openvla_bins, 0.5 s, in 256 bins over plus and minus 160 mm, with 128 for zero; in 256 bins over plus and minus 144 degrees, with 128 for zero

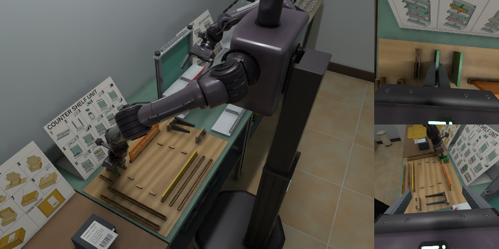R 26 -259 1467, -51 85 -11, -79 -42 45, 110. L -335 197 1389, -29 57 77, 49 -60 63, 5. Base. Camera 1137, 0 -72 -69

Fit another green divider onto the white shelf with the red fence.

128 128 128 128 128 128 255 129 106 108 128 128 128 0 128 128 128
